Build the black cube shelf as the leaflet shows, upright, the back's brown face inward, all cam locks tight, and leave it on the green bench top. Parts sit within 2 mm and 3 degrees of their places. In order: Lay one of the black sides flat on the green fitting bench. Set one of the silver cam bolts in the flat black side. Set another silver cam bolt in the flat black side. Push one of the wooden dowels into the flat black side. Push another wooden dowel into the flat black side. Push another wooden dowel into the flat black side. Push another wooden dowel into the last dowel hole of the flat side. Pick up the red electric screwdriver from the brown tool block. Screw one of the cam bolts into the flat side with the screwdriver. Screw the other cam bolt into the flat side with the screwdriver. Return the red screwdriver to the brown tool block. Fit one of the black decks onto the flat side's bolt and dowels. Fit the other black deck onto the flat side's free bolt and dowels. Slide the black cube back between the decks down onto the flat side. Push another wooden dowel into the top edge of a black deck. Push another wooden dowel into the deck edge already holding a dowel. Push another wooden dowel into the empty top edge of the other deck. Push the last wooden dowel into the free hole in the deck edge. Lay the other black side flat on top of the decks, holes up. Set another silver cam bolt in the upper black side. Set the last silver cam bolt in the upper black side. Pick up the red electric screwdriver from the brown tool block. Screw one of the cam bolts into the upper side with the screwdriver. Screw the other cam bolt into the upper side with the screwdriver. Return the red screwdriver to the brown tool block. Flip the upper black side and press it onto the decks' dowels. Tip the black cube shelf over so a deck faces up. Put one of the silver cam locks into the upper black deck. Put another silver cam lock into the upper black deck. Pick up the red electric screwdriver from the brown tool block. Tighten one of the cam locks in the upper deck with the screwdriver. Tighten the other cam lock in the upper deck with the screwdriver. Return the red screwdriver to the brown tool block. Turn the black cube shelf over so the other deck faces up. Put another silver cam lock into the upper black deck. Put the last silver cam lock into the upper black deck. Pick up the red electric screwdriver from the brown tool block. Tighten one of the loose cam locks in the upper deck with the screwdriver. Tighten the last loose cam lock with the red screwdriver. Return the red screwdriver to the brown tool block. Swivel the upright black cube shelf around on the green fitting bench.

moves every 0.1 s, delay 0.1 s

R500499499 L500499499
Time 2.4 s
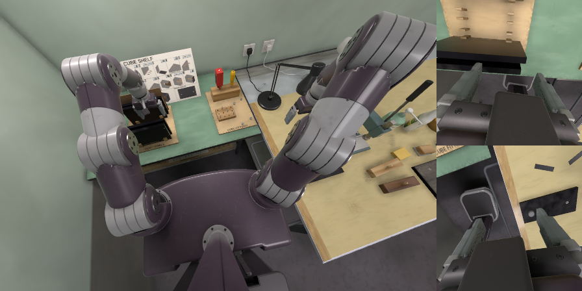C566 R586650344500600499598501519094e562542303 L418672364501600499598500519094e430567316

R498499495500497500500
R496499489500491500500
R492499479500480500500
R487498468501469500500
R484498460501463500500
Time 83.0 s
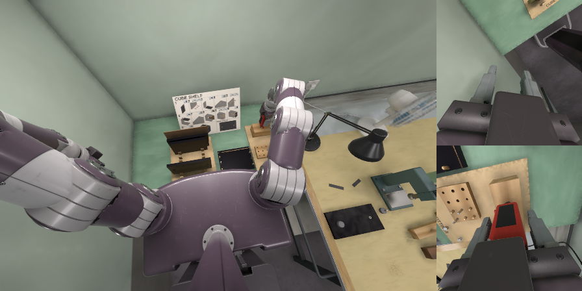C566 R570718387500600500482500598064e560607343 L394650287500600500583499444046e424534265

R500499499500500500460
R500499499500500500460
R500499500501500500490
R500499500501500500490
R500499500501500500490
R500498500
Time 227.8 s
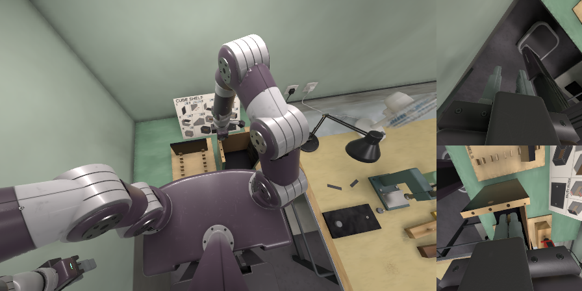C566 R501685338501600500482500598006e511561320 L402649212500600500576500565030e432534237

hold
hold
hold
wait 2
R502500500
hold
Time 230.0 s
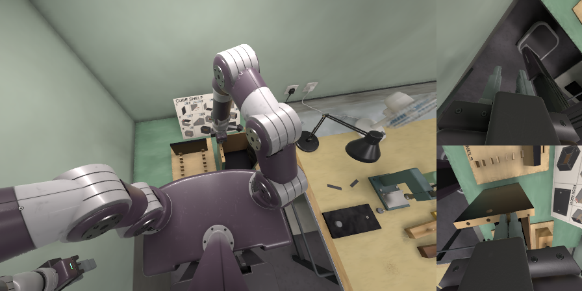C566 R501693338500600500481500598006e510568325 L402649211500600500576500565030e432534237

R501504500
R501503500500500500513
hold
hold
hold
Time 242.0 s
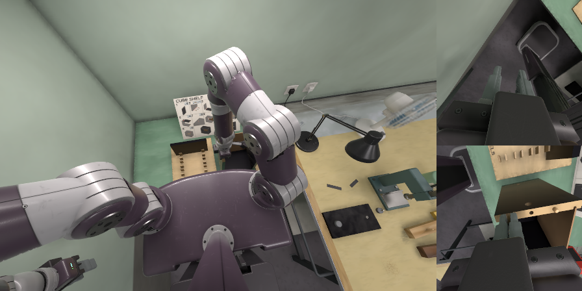C566 R505694318501600500482500598006e504567320 L402649212500600500576500565030e432535237

R501505501
R501504501500500501513
hold
R501501501500500500500
hold
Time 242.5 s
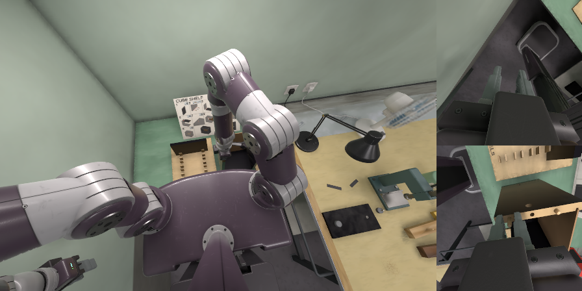C566 R505695318500600500482500598019e504568321 L402649211500600500576500565030e432535237

hold
R501494499
R501489499
R501487500
R501488500
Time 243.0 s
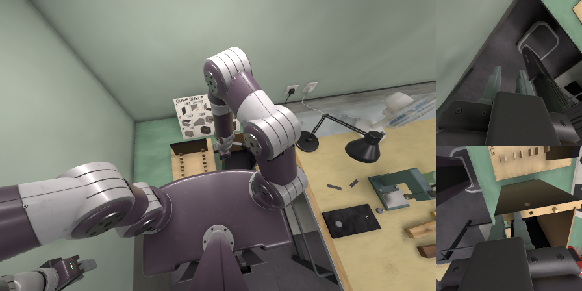C566 R505692318500600500482500598019e505564319 L402649212500600500576500565030e432535237

R501492500
R501497500
hold
R501500500500500500481
R501500500
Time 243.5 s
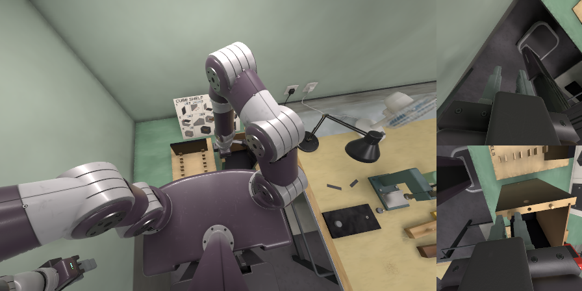C566 R505689318500600500482500598014e506562318 L402649212500600500576500565030e432535237

hold
hold
R501501500
R501506500
R501511500
R501512500
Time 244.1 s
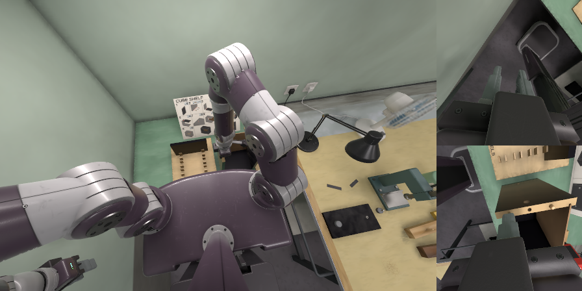C566 R505691318500600500482500598000e505564319 L402649212500600500576500565030e432535237

R501513501
R501515501
R501517501 L501499502
R501518501
R501518501
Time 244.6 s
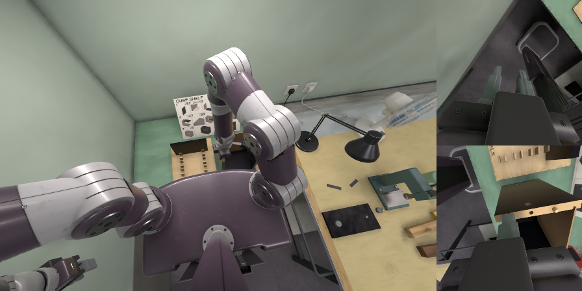C566 R505694319500600500482500598000e504567321 L402650212500600500576500565030e432535238

hold
R501501503500500500510 L501499503
R500501503500500500505
hold
R500500502
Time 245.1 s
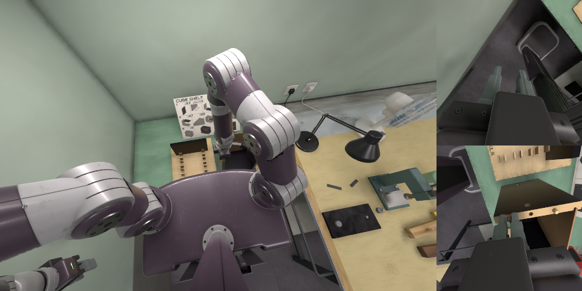C566 R505694318501600500482500598005e504567320 L402649212500600500576500565030e432535237

hold
hold
R501503502
hold
R501504502
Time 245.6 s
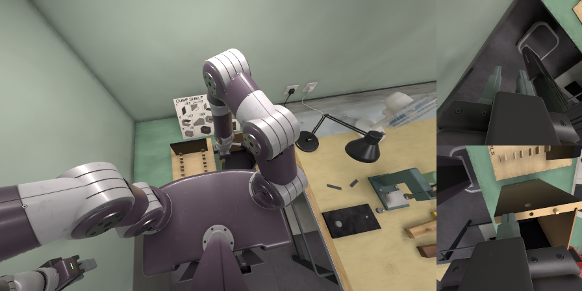C566 R505694318501600500482500598000e504567320 L402649212500600500576500565030e432535238

R501505502
hold
hold
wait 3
R501498502
R503490503
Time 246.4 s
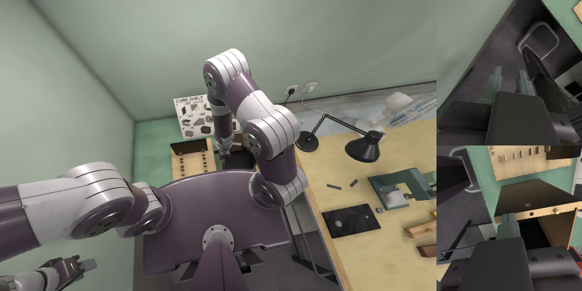C566 R505694318500600500482500598000e504567320 L402649212500600500576500565030e432535238

R513476506500504500500
R525468508500510500500
R540470512500517500500
R552476515500523500514
R558484517500525500500
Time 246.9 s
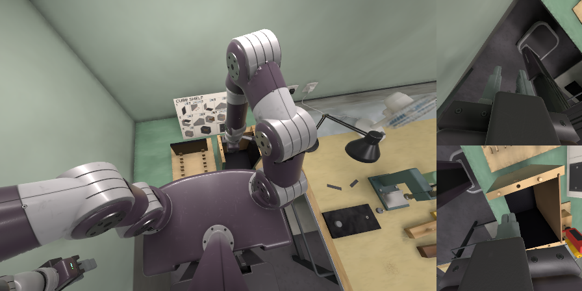C566 R520681324500600500504500600005e523554319 L402649212500600500576500565030e432535237

R559491518500526500500e553493499 Le500499500
R558497518500525500500
R558501517500524500500
R558509517500521500500
R557518516500518500500
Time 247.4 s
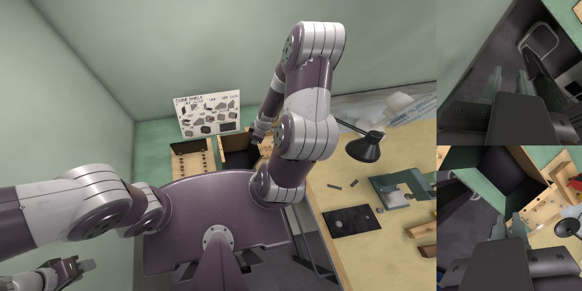C566 R549679334499600500546501589014e549553320 L401649212500600500576500565030e432534237

R551530515500513499500
R543541512500510499500
R532550509500506499500
R524555507
R519557505
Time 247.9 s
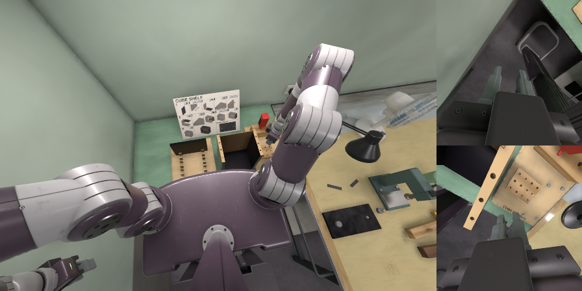C566 R569701340499600499559502581014e566575330 L401649211500600500576500565030e431534237

R517557504
R517558505502500499500
R517558505e512559498 Le500499500
R516554505
R514548504
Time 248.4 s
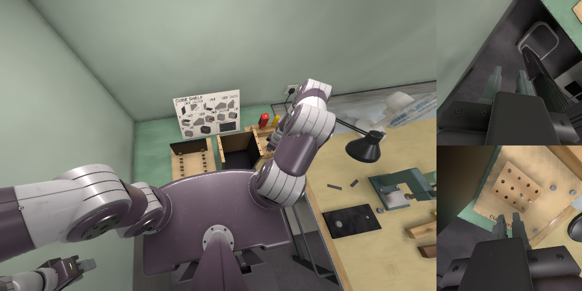C566 R578731343499600499558501581014e573605332 L401648211499600500576501565030e431534237

R511536503
R507522502
R503510501
hold
hold
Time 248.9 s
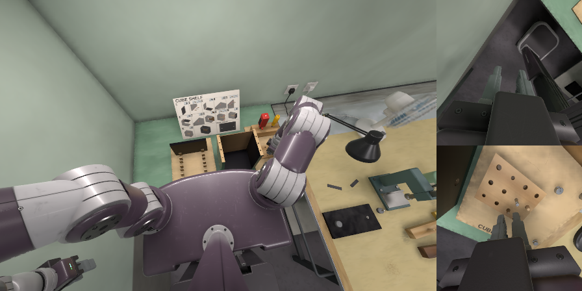C566 R581742344499600500558500581014e575616332 L401648211499600500576501565030e431534237

hold
R500500500
hold
R500503500
R500510498
R500516498
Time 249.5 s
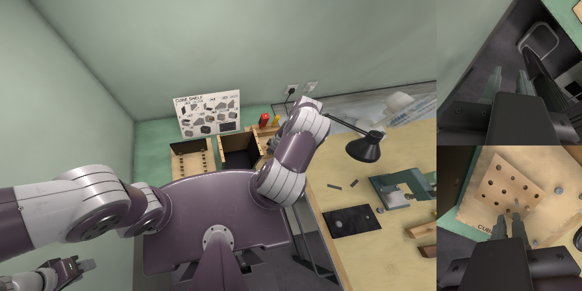C566 R581743344500600500558500581014e575618332 L401648211499600500576501565030e431534237

R500519498
R500518499
R500516500
R500511500
hold
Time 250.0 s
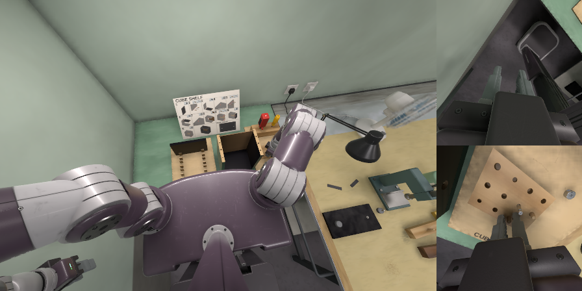C566 R581753343499600500558500581014e575628330 L401648211500600500576501565030e431534237

hold
hold
R499500499500500500486
hold
hold
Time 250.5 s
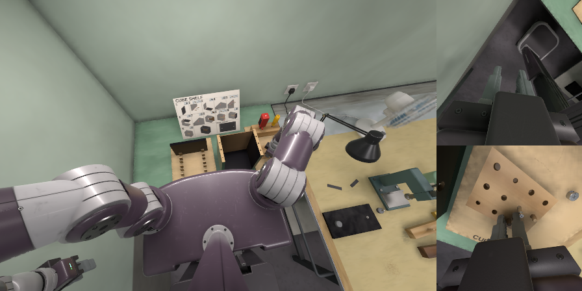C566 R581754343500600500558500581014e575628330 L401648211499600500576501565030e431534237

R500499500
hold
hold
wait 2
R500495500
R500487500
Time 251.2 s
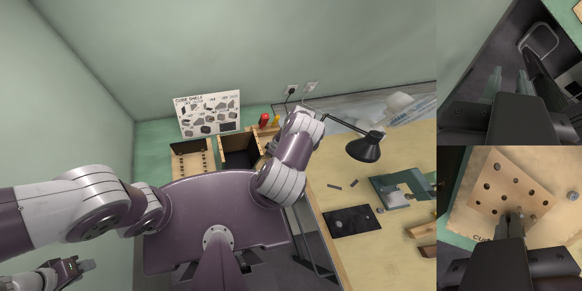C566 R581753343500600500558500581006e575627330 L401648211499600500576501565030e431534237

R500475500e504475506
R500464500 Le499499500
R496453500500498500500
R490445500500495500500
R485440501499490501500
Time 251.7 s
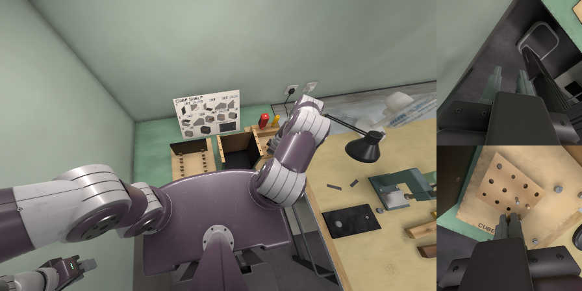C566 R580736343500600501557499582006e574607333 L401649211499600500576501565030e431534237

R483438502499486501500
R482438503499483501500
R482438503499481500500
R479439503499479500500
R475441504499476500500
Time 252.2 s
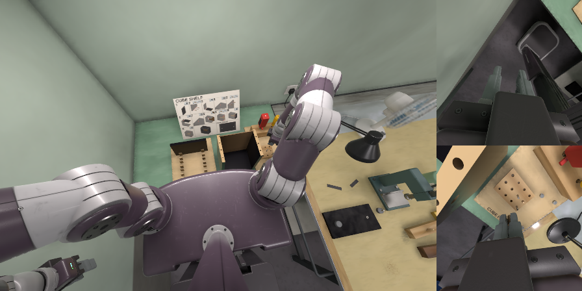C566 R572704345501600501532499595006e564576328 L401649211499600500576501565030e431534237

R468450505499474501500
R459465506499472501500
R460480506499475501500
R469491506499482501500
R483497504499490501500
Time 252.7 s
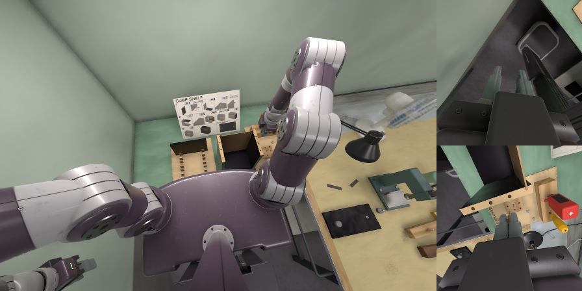C566 R554685347500600501487499599006e550562324 L402649212500600500576501565030e432534237

R493500502
R499500501
hold
R501499500501499500500
hold
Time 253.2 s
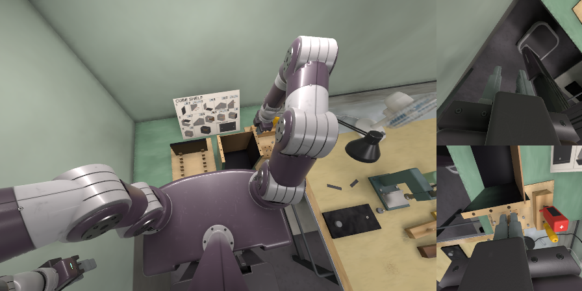C566 R551684348499600500482500598006e548562324 L401649211499600500576501565030e431534237

R500500500500500500500
R499503500
R499507500
R499513499500500499500
R498518499
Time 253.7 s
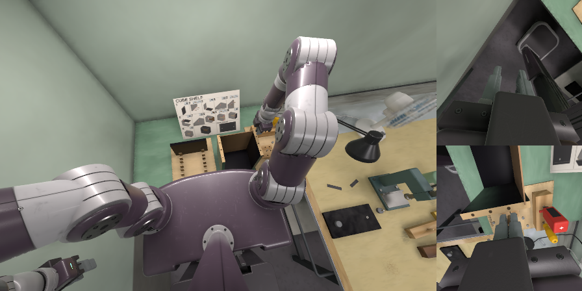C566 R551687348500600500481500598006e548564326 L401649212500600500576501565030e431534237

R498517500
R499513500
R500507499
hold
hold
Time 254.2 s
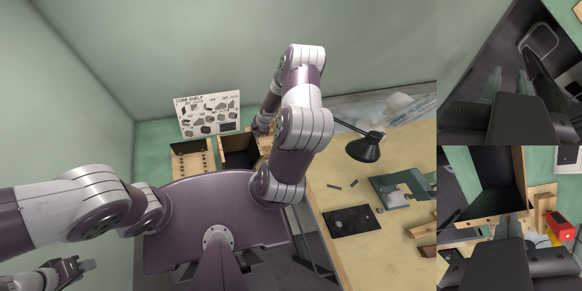C566 R550693348500600500481500598006e548569329 L401649211500600500576501565030e431534237

hold
R500500500
hold
hold
R500502500
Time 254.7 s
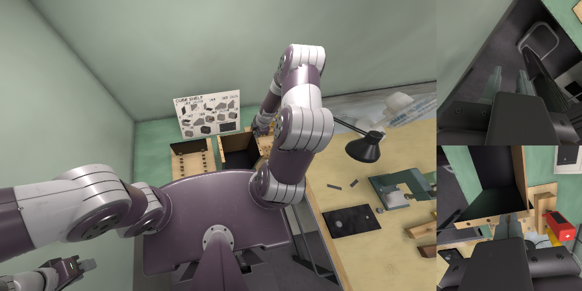C566 R550693348500600500481500598006e548569329 L401649212500600500576501565030e431534237

R500504500
R501504500
R501503500500500500513
R500502500
hold
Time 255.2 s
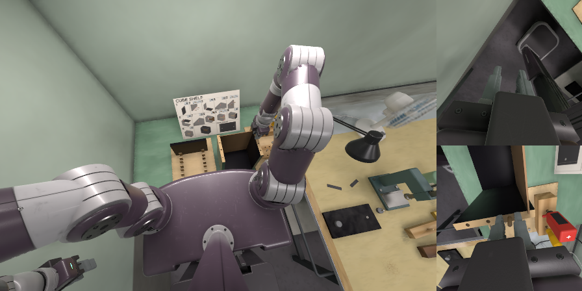C566 R550695348500600500481500598019e548570329 L401649212500600500576500565030e431534237

hold
hold
R500494499
R500489499
R500487500
R501487500
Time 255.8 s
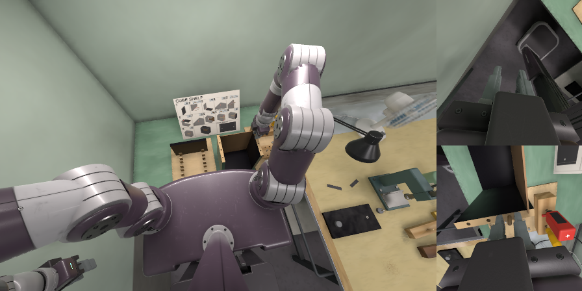C566 R550692348500600500481500598019e548567328 L401649211500600500576501565030e431534237

R501492500
hold
R500500500
hold
R500499500500500500481
hold
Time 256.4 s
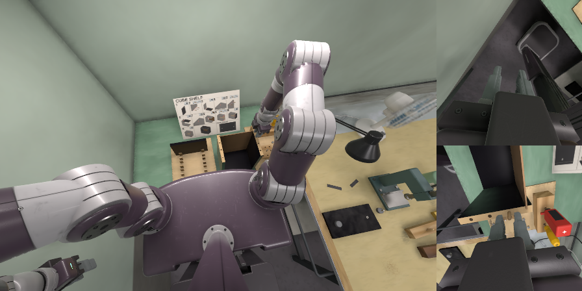C566 R550689348500600500481500598019e548565327 L401649211500600500576501565030e431534237

hold
hold
R500503499
R500509500
R500512500
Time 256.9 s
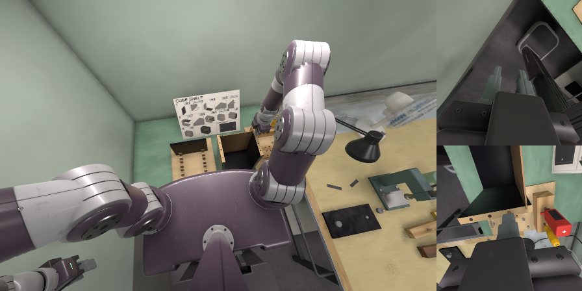C566 R550690348500600500481500598000e548567328 L401649212500600500576501565030e431534237

R501512500
R501514500
R500516500
R501517500
R501518501
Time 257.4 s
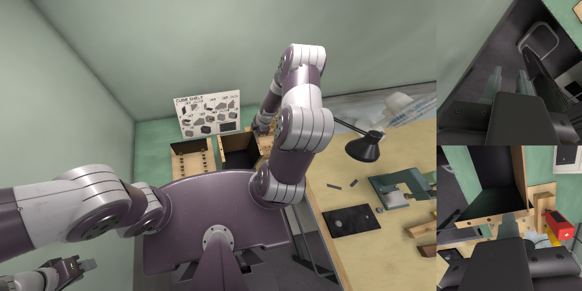C566 R551693349501600501481499598000e549569330 L402649212500600500576500565030e432535238

R501518500
hold
hold
hold
hold
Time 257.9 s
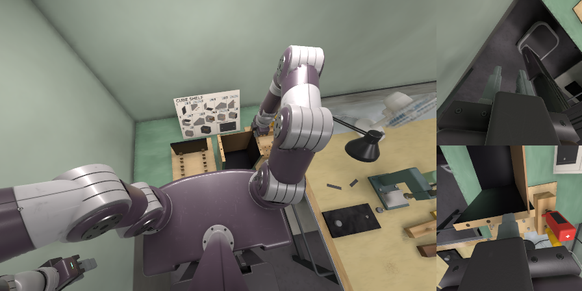C566 R551694350501600501481499598000e549570331 L402649212500600500576500565030e432535238

hold
R500516501
R500517501
hold
hold
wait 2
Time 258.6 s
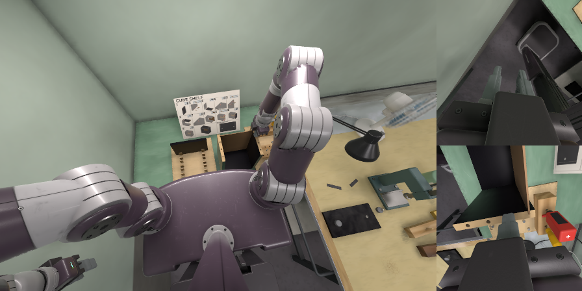C566 R551694350501600501481499598000e549570332 L402649212500600500576500565030e432534239

hold
R501508501
R502499501
R511485501
R522475502
R539485502
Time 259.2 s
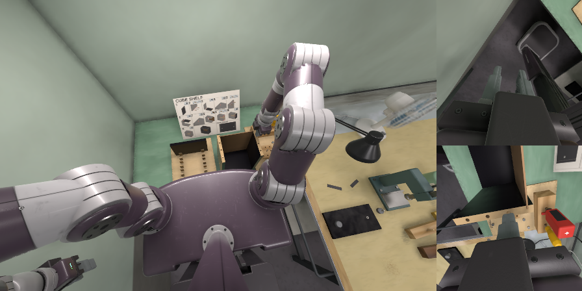C566 R555689348500600500481500598000e551565325 L401649211500600499576501565030e432534236

R551505502500500500514
R548530503
R536549504500501499500
R526559503
R522560503500501499500
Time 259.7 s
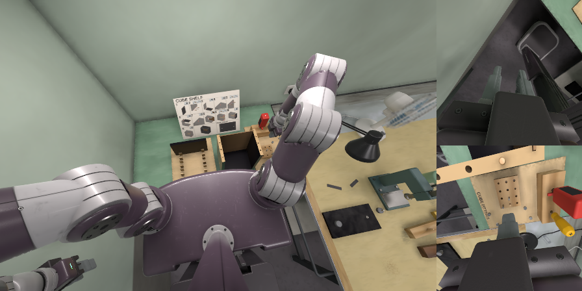C566 R575706351500600500482500598014e567582331 L401649211500600500576500565030e431534237

R520560502
R520559501501501499500
R519557500501501499500
R518552501
R513540500501501499500
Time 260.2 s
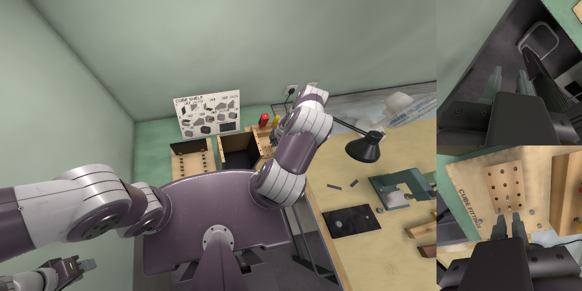C566 R585736352499600499483501599014e575612333 L401649212500600500576500565030e431534237

R509525501
R504511501
hold
hold
hold
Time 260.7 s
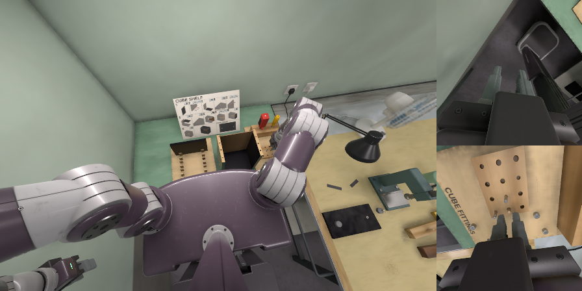C566 R587743352500600500484500599014e577619332 L401649211500600500576501565030e431534237

hold
hold
R499501500
hold
R499501499
hold
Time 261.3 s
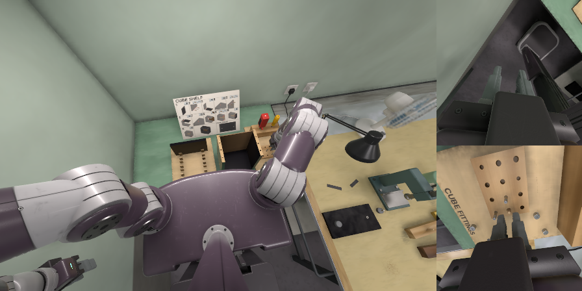C566 R587743352500600500484500599014e576619332 L401649211499600500576501565030e431534237

hold
R500499500
R500503500
R501509500
R501515500500499500500
R501518500
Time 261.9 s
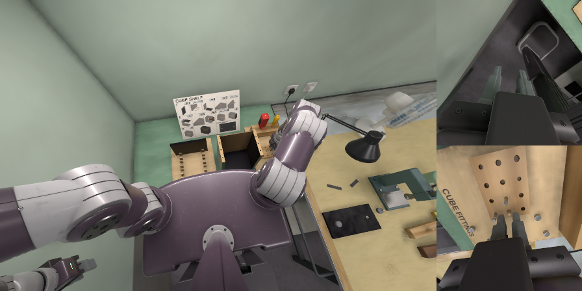C566 R587747352500600500484500599014e577624332 L401649211500600500576501565030e431534237

R500518499
R500516499
R500510500
hold
hold
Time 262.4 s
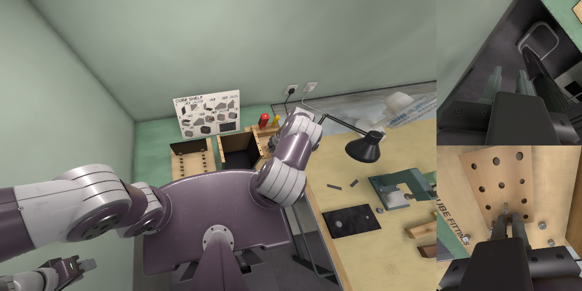C566 R587754352500600500483500599014e576631331 L401649211499600500576501565030e431534237

hold
R499500500500500500486
hold
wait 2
R500496499
R500489499
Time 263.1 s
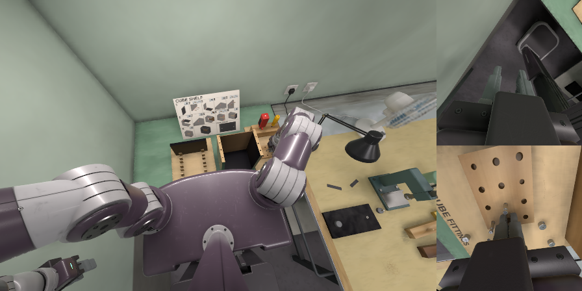C566 R587754352500600500483500599006e576630331 L401649211499600500576501565030e431534237

R500479500
R499468500
R496459496
R491454489
R485451482
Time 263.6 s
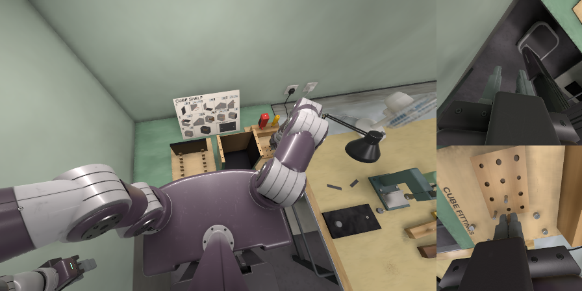C566 R587739351501600501483499599006e576612332 L401649211499600500576501565030e431534237

R480451477
R477451474
R477451473499499501500e490448493
R478451473e490448494 Le500500501
R478451473
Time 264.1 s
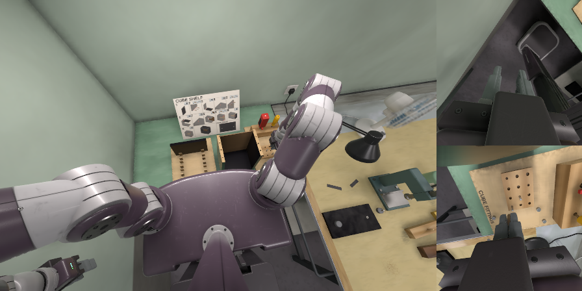C566 R577713339501600501483499598006e572584329 L401650212500600500576501565030e431535237

R477452474499499500500
R477452475
R472457479e477457484
R465465488499499501500e470466491
R466478498e471478498
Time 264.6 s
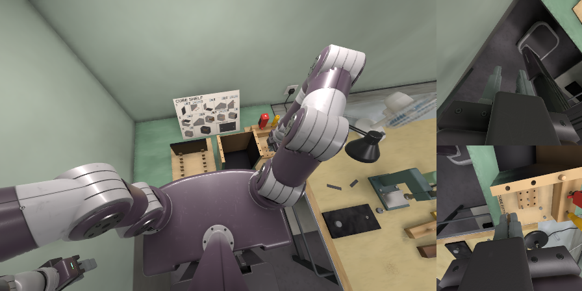C566 R564689327501600501482499598006e560561321 L401650212499600500576501565030e431535237

R474490504e478490503
R485497505e488497505
hold
R500500501
hold
